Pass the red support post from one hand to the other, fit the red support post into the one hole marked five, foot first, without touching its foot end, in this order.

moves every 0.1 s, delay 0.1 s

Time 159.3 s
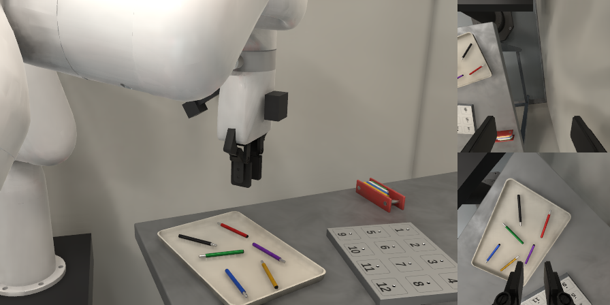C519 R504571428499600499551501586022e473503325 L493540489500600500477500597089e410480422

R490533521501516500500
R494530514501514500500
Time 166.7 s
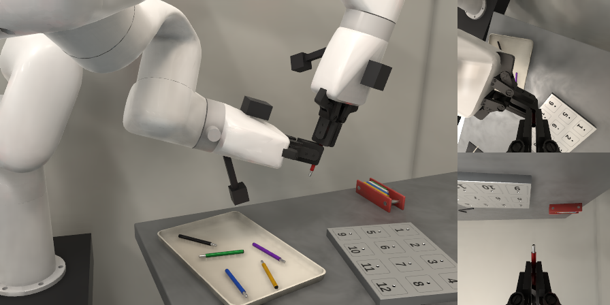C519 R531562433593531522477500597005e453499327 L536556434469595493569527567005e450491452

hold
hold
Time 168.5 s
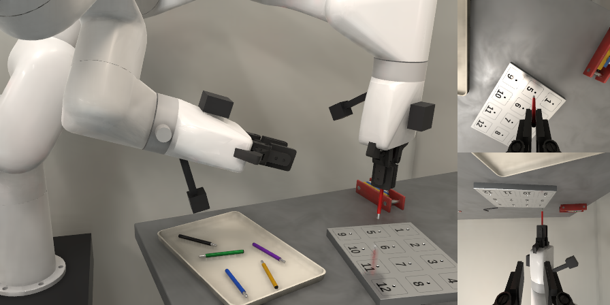C519 R516557414593531522477500597026e449486308 L560574431498600500573501569005e457496453

L501506500
L500505500
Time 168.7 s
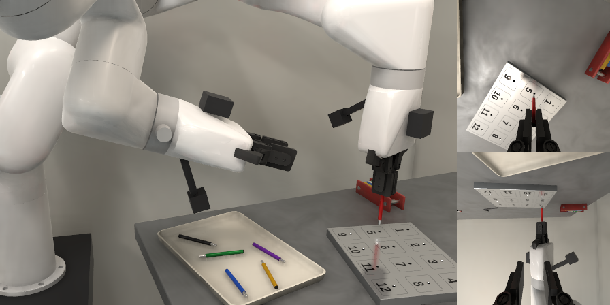C519 R516557413593531522477500597026e449486308 L560576431500600500573500569005e457496453

hold
hold
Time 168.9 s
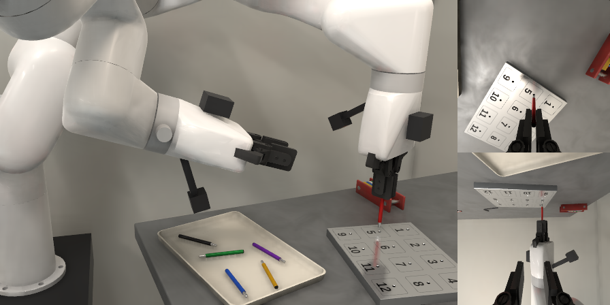C519 R516557413593531522477500597026e449486308 L560577431500600500573500569005e457497453

hold
L500502501
L500504500
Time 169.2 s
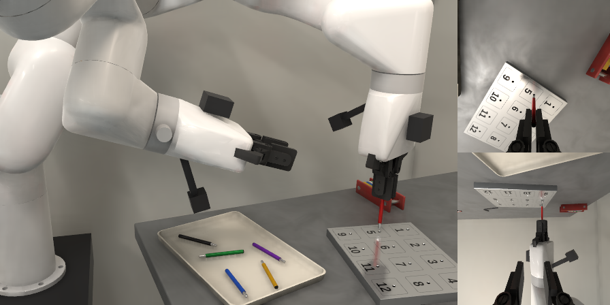C519 R516557413593531522477500597026e449486308 L560577431500600500573500569005e457497453

L500505500
L500504500
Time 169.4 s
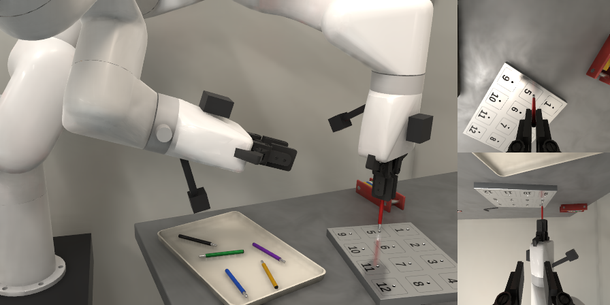C519 R516557413593531522477500597026e449486308 L560578431500600500573500569005e457497453

L500503500
L500504500
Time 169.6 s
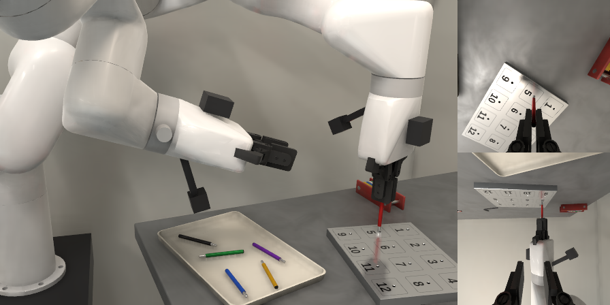C519 R516557413593531522477500597026e449486308 L560579431500600500573500569005e458497453

L500506500
L500506500
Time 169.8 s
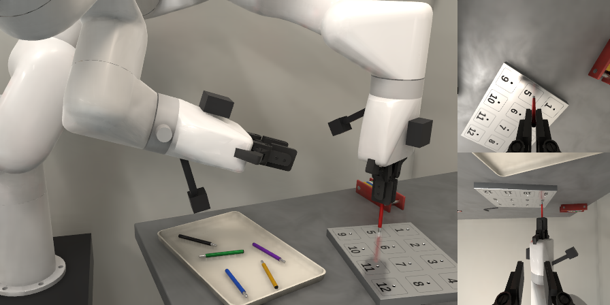C519 R516557413593531522477500597026e449486308 L560579431500600500573500569005e458497453

L500505500
L500503500
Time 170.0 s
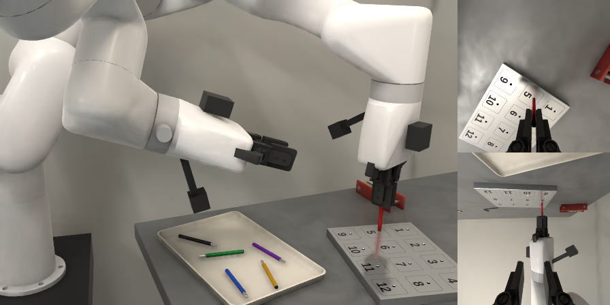C519 R516557413593531522477500597026e449486308 L560581431500600500573500569005e458497453

hold
hold
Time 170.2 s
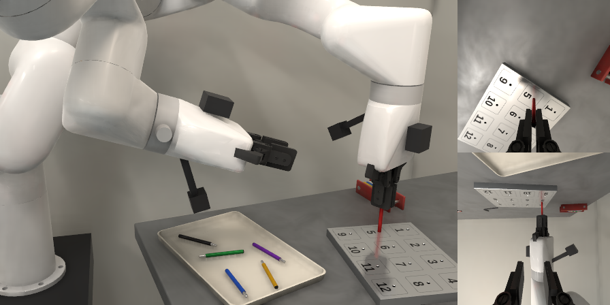C519 R516557413593531522477500597026e449486308 L560581431500600500573500569005e458497453

L500502500500500500530
hold
hold
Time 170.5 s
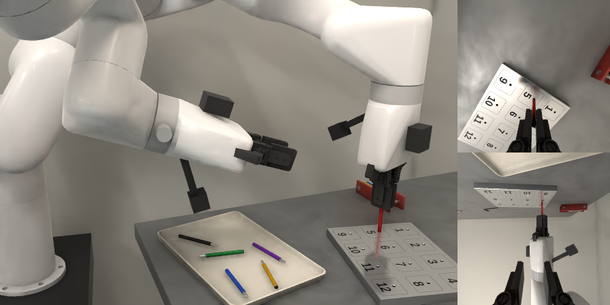C519 R516557413593531522477500597026e449486308 L560581431500600500573500569005e458497453

hold
hold
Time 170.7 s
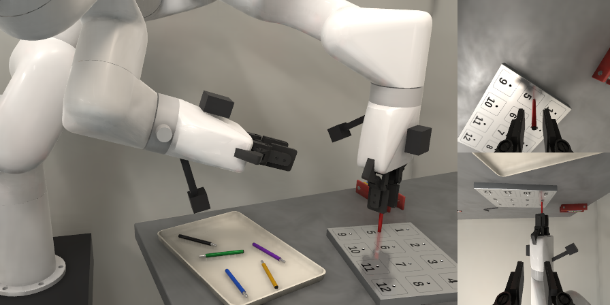C519 R516557413593531522477500597026e449486308 L560582431499600500573500569033e458498453

hold
L500495500
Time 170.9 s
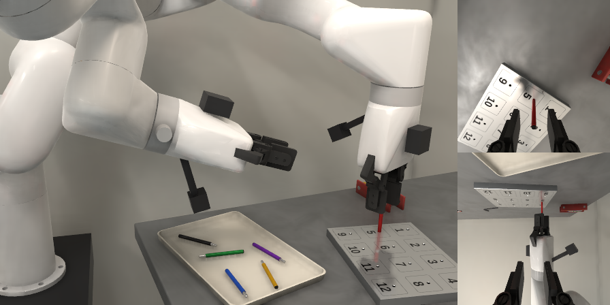C519 R516557413593531522477500597026e449486308 L560582431500600500573500569036e458497453

L499487500
L497476500
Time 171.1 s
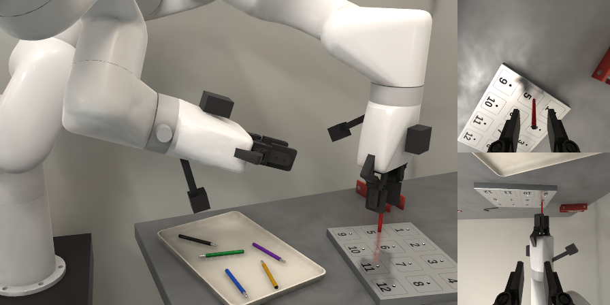C519 R516557413593531522477500597026e449486308 L560581431499600500573500569036e458497453

L492468500
L487464501
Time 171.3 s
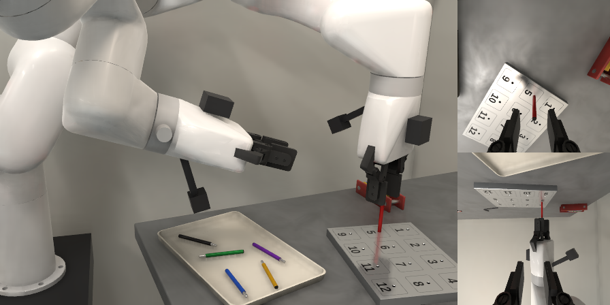C519 R516557413593531522477500597026e449486308 L559577431500600500573500569036e457496452

L481466500e479485497
L479474501
